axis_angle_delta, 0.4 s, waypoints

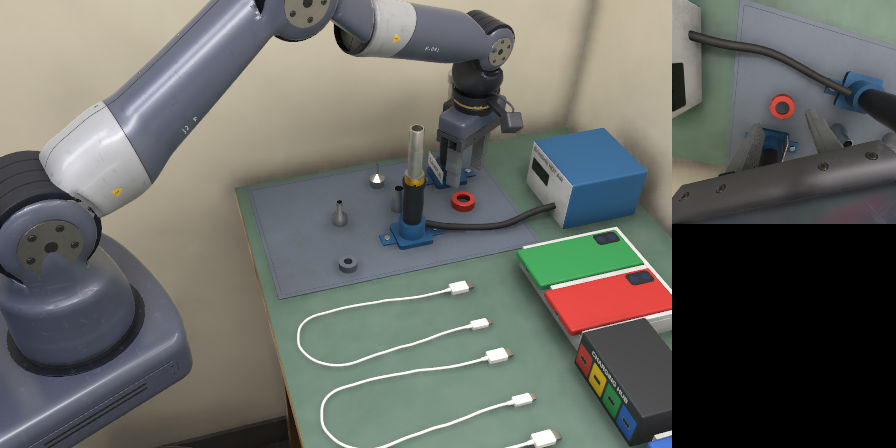R 677 -81 72, -1 1 -100, -99 -10 0, 54. Base. Camera -59 -662 760, 47 59 -66, 77 -64 -2

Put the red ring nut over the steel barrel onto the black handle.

position: 0.0 0.0 -2.4; rotation: -0.07 -0.03 1.00 5.1
base: 0.0 0.0 0.0
